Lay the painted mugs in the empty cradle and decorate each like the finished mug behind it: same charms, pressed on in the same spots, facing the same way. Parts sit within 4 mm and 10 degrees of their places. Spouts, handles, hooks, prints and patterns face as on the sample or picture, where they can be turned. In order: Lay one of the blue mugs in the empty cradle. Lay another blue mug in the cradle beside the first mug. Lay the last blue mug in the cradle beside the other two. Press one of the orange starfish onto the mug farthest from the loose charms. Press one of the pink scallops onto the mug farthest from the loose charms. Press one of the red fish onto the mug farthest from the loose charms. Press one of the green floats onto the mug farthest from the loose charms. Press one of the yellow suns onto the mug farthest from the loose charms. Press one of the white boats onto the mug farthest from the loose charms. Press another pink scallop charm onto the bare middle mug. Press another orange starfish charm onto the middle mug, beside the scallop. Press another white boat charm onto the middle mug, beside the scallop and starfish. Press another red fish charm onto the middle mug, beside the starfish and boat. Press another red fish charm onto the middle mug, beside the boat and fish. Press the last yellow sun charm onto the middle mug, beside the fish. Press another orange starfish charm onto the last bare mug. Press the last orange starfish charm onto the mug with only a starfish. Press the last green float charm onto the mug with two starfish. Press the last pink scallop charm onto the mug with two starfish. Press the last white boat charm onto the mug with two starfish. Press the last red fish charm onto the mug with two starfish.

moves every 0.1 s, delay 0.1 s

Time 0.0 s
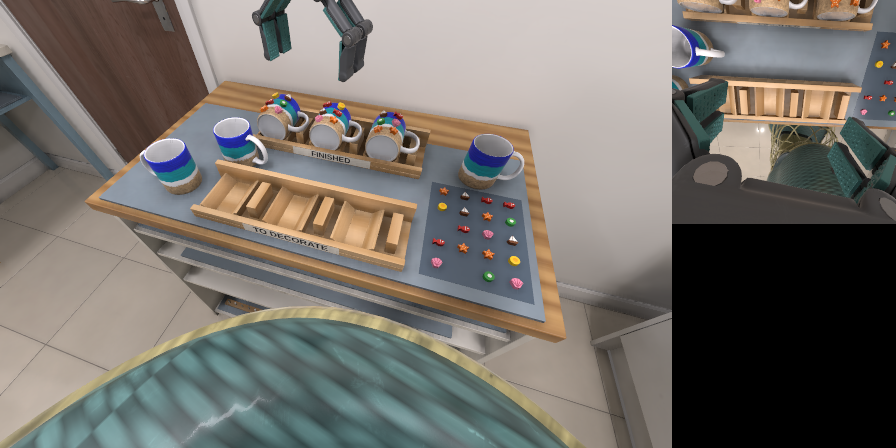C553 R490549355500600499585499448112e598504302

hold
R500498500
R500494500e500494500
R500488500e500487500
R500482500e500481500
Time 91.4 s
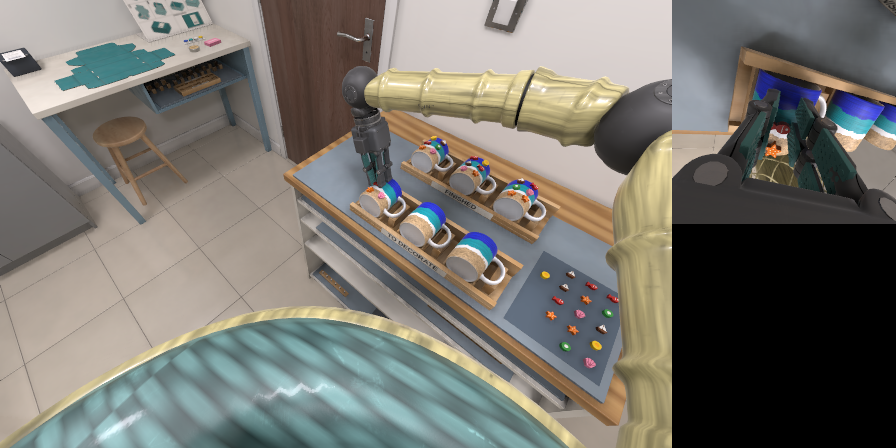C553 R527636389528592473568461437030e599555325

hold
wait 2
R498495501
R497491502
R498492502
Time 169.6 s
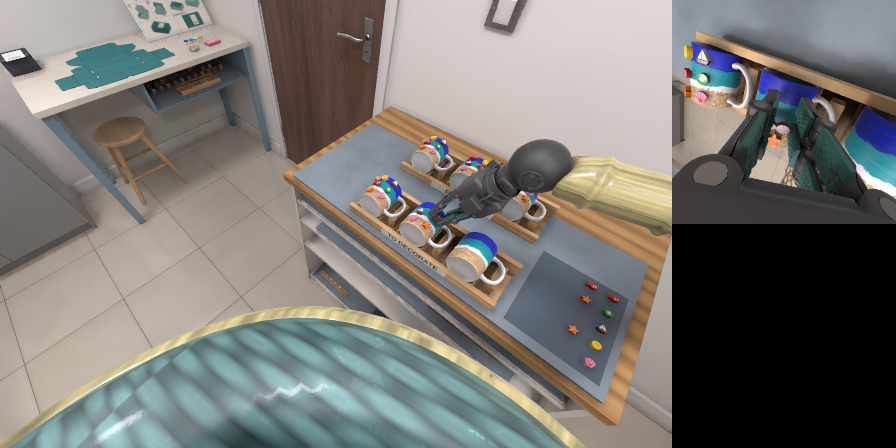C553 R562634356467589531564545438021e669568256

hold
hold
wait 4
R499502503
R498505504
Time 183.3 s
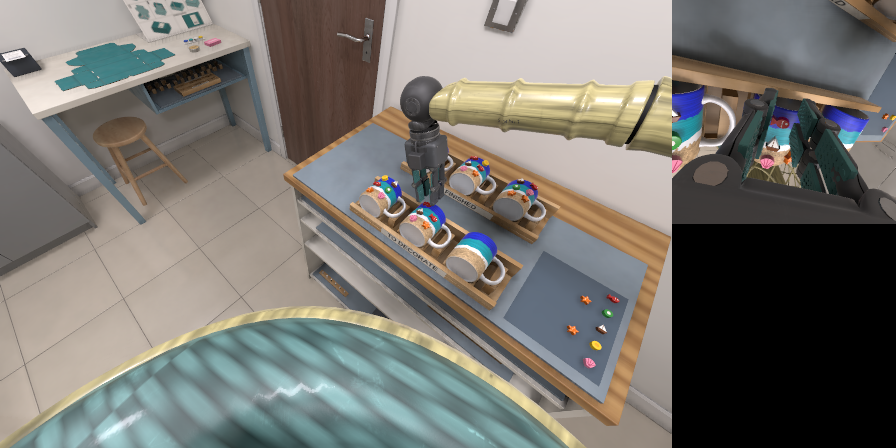C553 R557633371527592473566462436024e627549306

hold
hold
R500501499
R501504498
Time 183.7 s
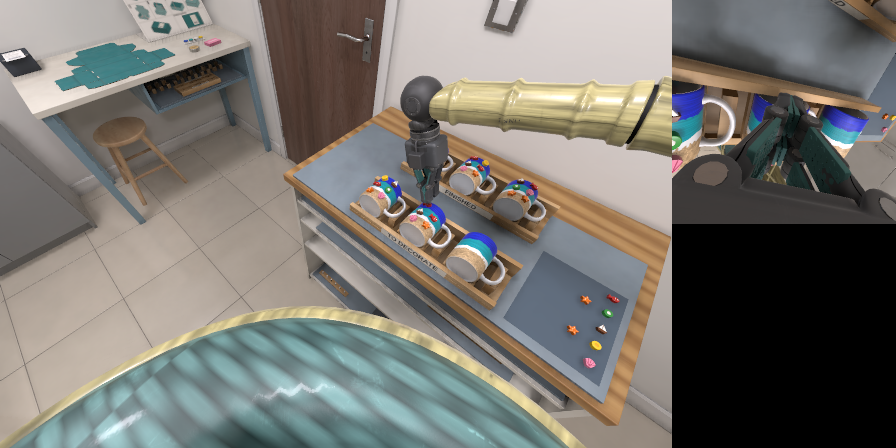C553 R557633371527592473566462436000e627549306

R501507498
R502507498
R502506498
hold
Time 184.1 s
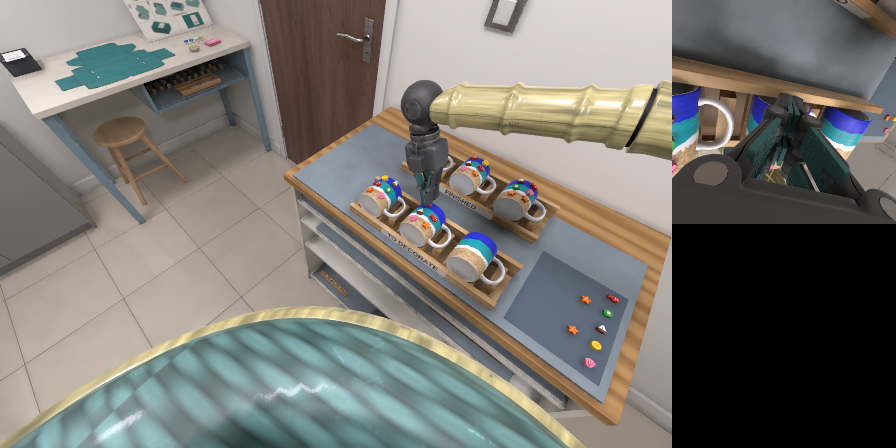C553 R558635371527592473566462436000e628550306

hold
R499498501
R498489501501500500524
R503480496502500501500
R511477488503500502500
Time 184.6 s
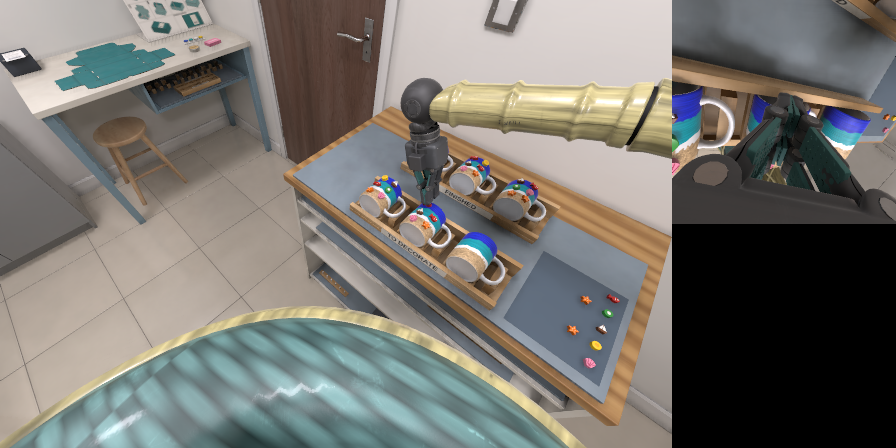C553 R557632371527593474566462435010e629548304

R524486475504500504500
R534495465505500505500
R539500460505500506500e550504447
R539500460505500506500e548508444
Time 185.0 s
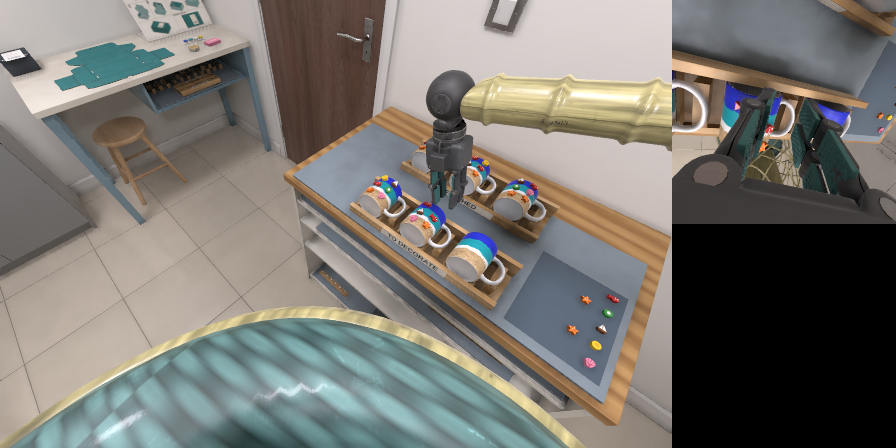C553 R569627359521596480568471433030e646546287

R539500461505501506500
R539500461505501506500
R539500460505500506500
R539500460505500505500e533511432
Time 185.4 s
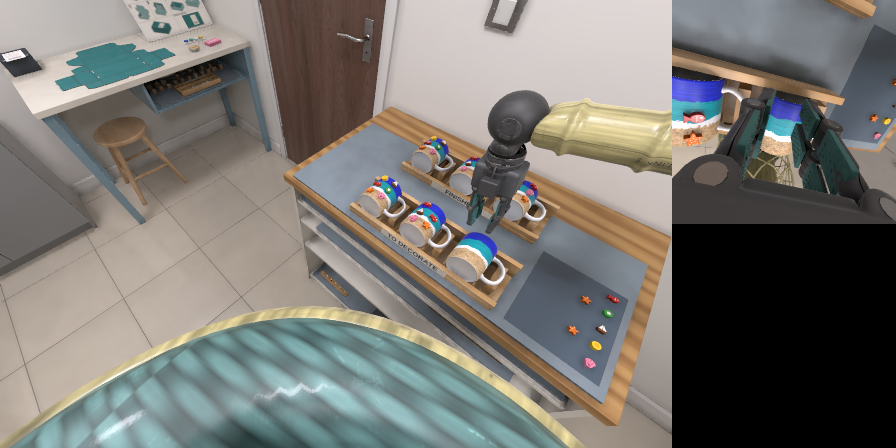C553 R586627342512599488570483431030e664549260

R538501460505500505500e529514430
R538502461504500505500e526515427
R539504461504500505500e520516427
R538508461503500504500e515519430
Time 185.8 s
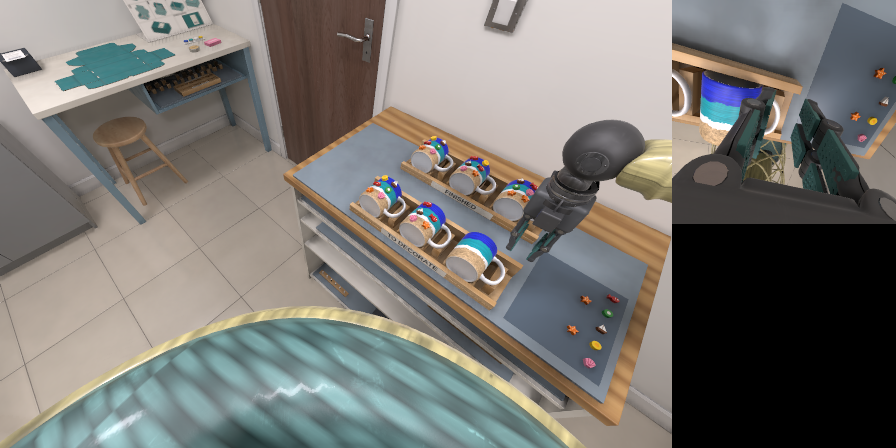C553 R601627327505600495571493430030e673553237

R537513462503500503500
R536518463
R535523464501500501500
R534526466
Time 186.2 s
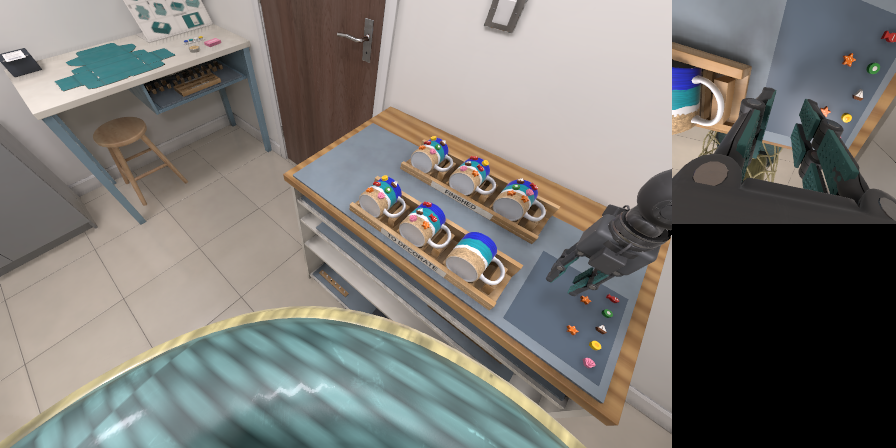C553 R619634309500600500571500430030e678564201

R534527466
R533527466
R529526470
R523524476
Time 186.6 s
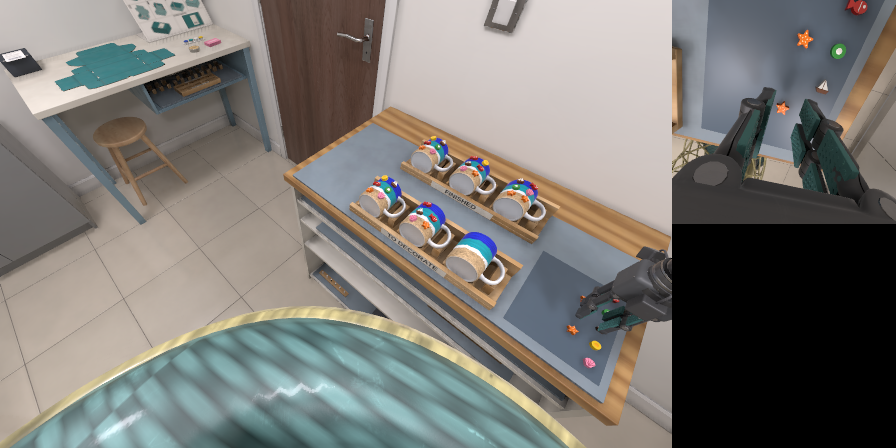C553 R634646294499600501571501430030e675571180

R513519486
R505513495
R501507500
hold
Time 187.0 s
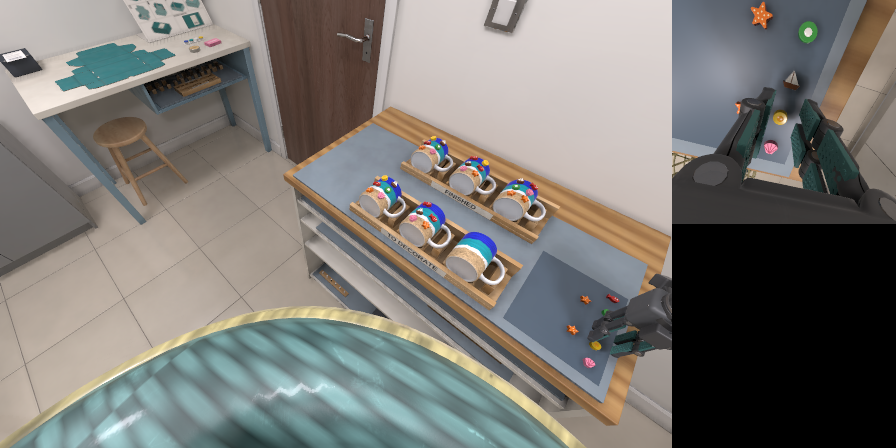C553 R639653289499600500571501430030e674573175

hold
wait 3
R499499501
hold
hold
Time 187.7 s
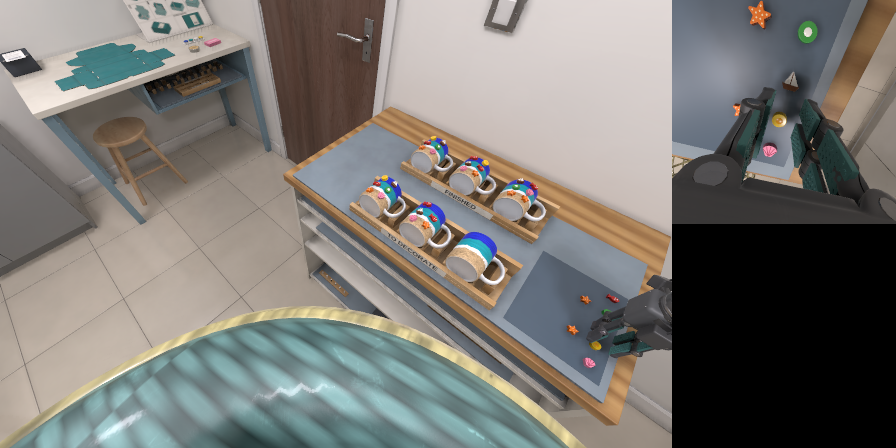C553 R639653289500600500571500430030e675573176

hold
R499504500
R499509501e501504501
R499512501e501505502
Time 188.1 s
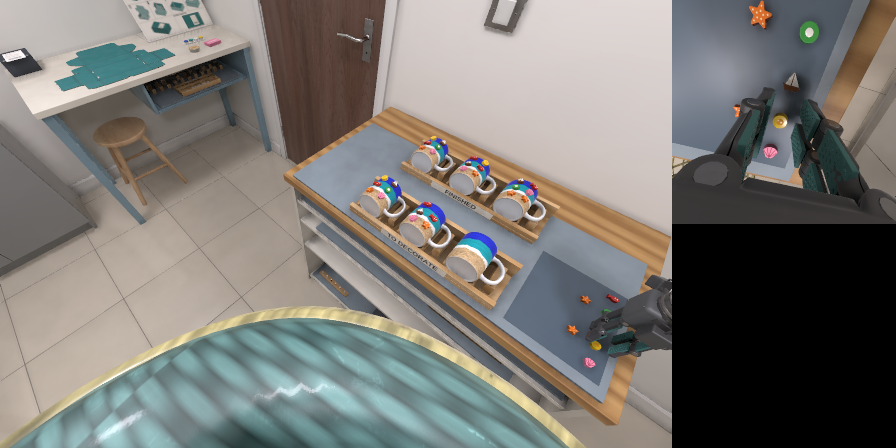C553 R639655289500600500571500430030e675574176

R499511500e500504504
R499506500e500501503
Re500501500
R499502501500500500470
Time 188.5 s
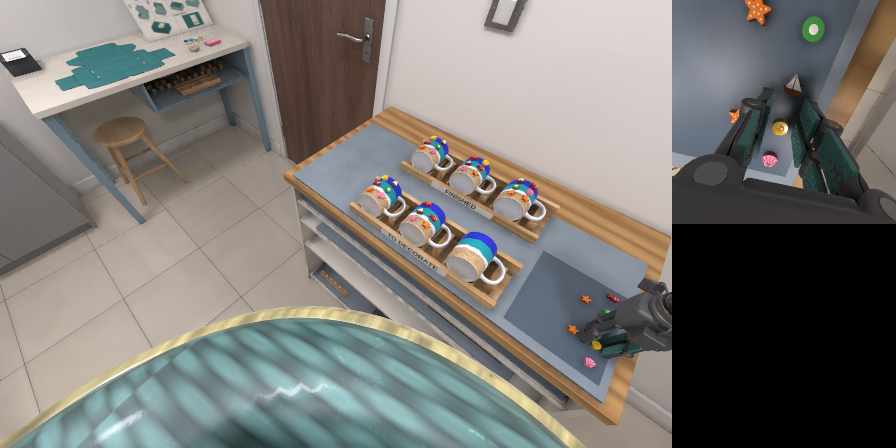C553 R639658290500600500571500430030e675574177

hold
R499502501
hold
R500498500
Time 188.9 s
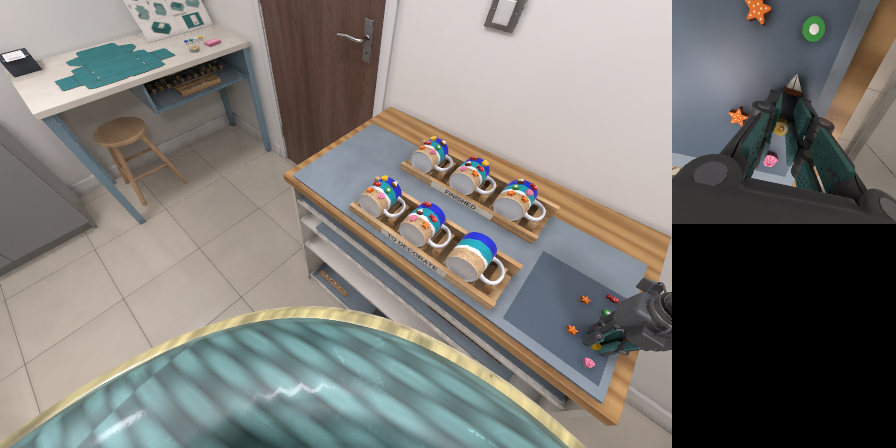C553 R639658290500600500571500430016e675574177

R499493501
R495485505
R488476511
R480471520
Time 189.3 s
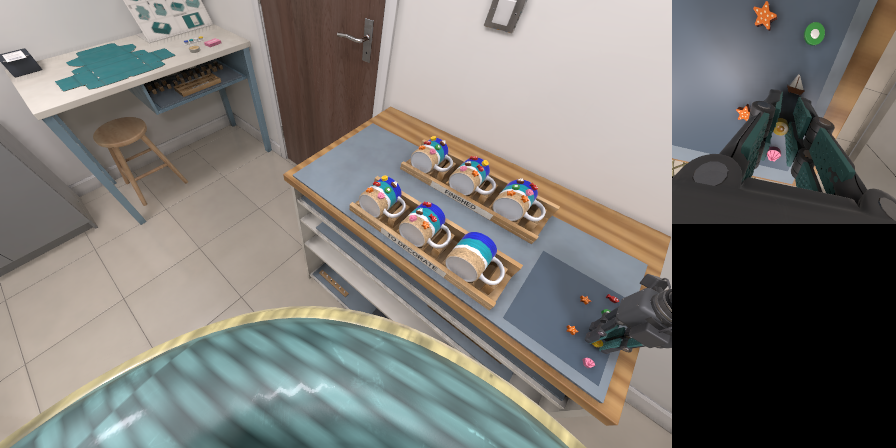C553 R636652292500600500571500430016e675573179

R473470528
R468470532e506486544
R467469533
R466471533
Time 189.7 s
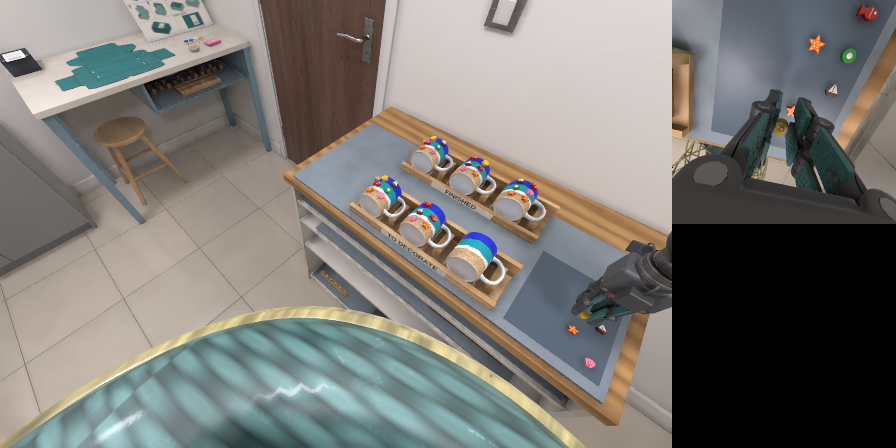C553 R624639304500600500571500430016e678566197

R466473535501500501500
R464477537503500503500
R463482538504500505500e497491542
R462489538506500506500e496497540
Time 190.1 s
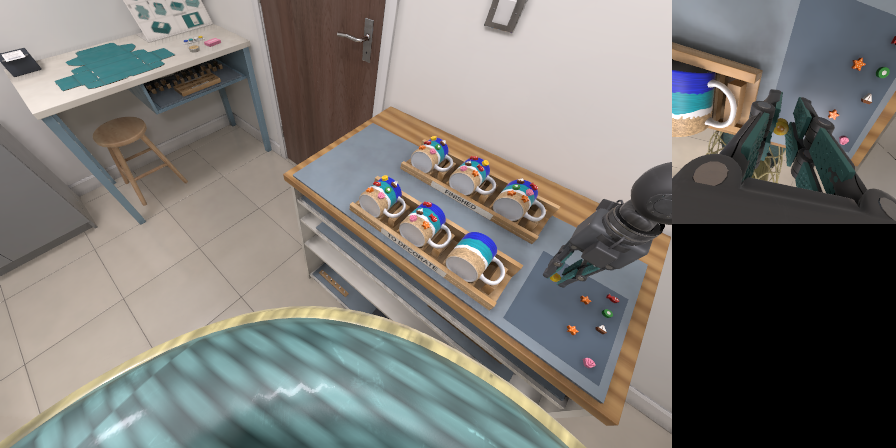C553 R609629320497600503571504430016e677559218

R462495539507500507500e496500537
R461498540509500508500e495503535
R460500540509500509500e495506533
R461501540509500509500e494508533
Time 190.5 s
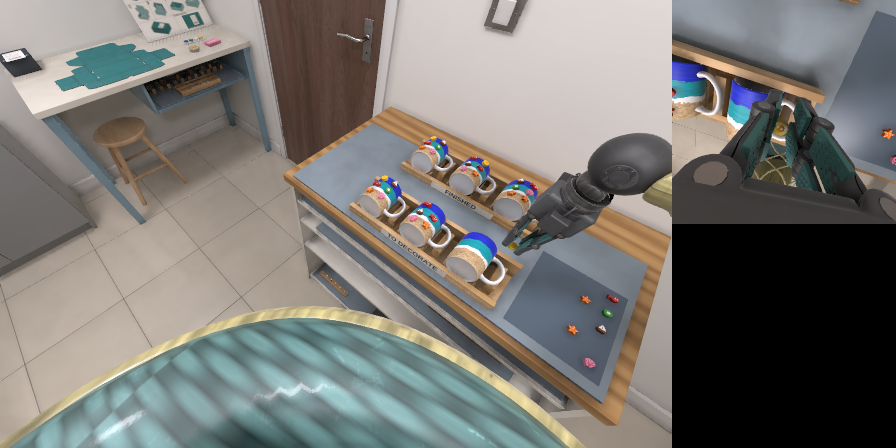C553 R592628337486598513570519431016e674559234

R461501540510500509500e493508532
R461502540510500509500e493511531
R462501540509500509500e492514532
R467506534508500508500
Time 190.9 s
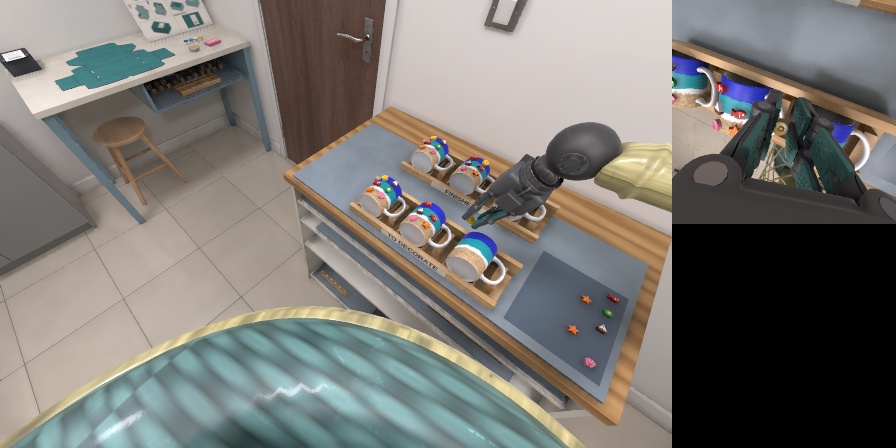C553 R575628354474593525566536435016e670563250

R476513526506500505500
R485515516
R493512508502500501500
R497508503
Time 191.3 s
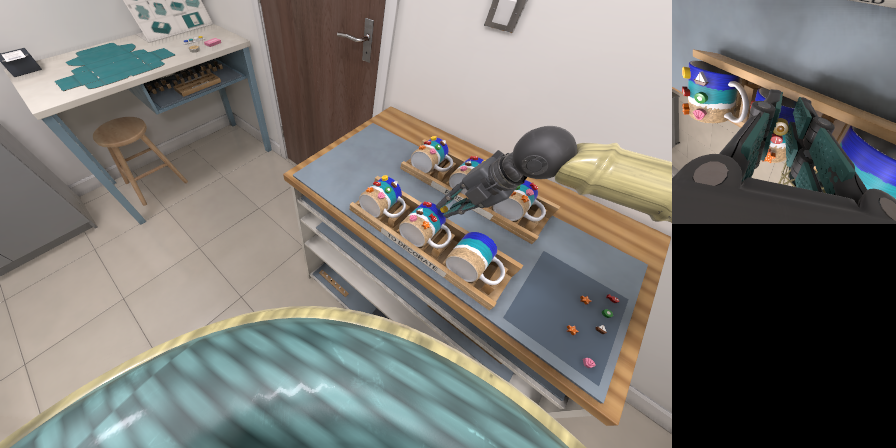C553 R567633362470591530565542437016e668567257

R499504501
R500501500
hold
hold
